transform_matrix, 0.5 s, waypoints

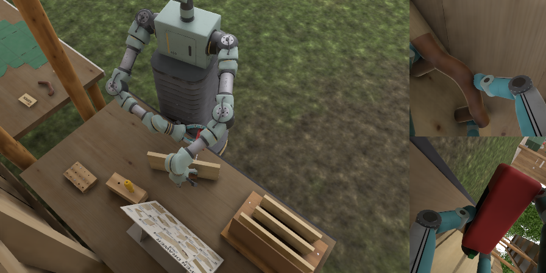R 375 220 827, -25 87 -43, -5 43 90, 76, tips 0 -9 144, 57 39 150, -44 40 151. L 613 241 840, -13 -3 -99, 95 27 -13, 87, tips 0 1 140, 66 -40 146, -62 -46 146. Base. Camera 1077 547 2141, -48 -20 -86, -41 91 2
right matrix: -0.967 -0.052 -0.250 0.375 -0.248 0.431 0.868 0.220 0.062 0.901 -0.429 0.827; gripper: 0.076; thumb: 0.000 -0.009 0.144; index: 0.057 0.039 0.150; middle: -0.044 0.040 0.151
left matrix: -0.273 0.953 -0.129 0.613 0.962 0.271 -0.032 0.241 0.004 -0.133 -0.991 0.840; gripper: 0.087; thumb: 0.000 0.001 0.140; index: 0.066 -0.040 0.146; middle: -0.062 -0.046 0.146
base: 0.000 0.000 0.000

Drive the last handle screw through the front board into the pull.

right matrix: -0.971 -0.048 -0.236 0.381 -0.233 0.429 0.873 0.220 0.059 0.902 -0.428 0.829; gripper: 0.061; thumb: 0.000 0.023 0.117; index: 0.038 0.016 0.152; middle: -0.028 0.010 0.150
left matrix: -0.295 0.946 -0.133 0.608 0.956 0.291 -0.047 0.239 -0.006 -0.141 -0.990 0.837; gripper: 0.072; thumb: 0.000 -0.030 0.110; index: 0.042 -0.020 0.151; middle: -0.038 -0.018 0.151
